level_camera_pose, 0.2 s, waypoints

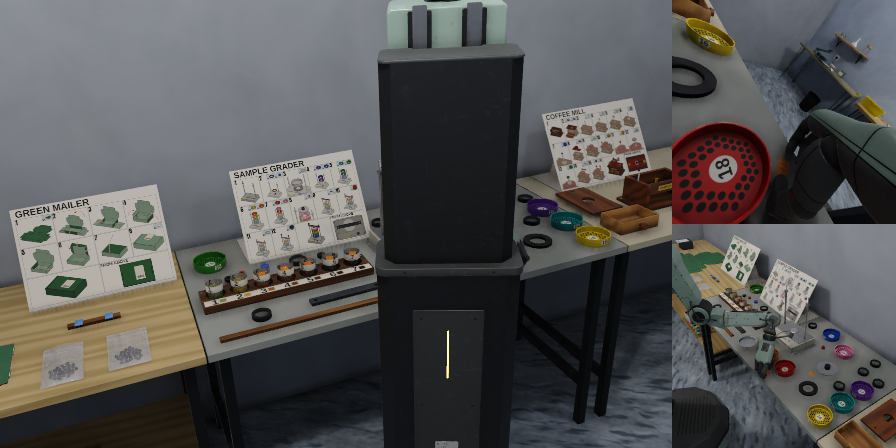R 436 954 1655, 2 100 -2, 83 -3 -56, 24, tips 22 27 129, 22 86 131, 8 52 89, -14 48 80. Base. Camera 957, -3 42 91, 100 6 0
R609738664502600498583497444024t500500500i500500500m500500500r500500500 B500500500

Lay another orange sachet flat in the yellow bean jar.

R609740664502600498583497444024t500499500
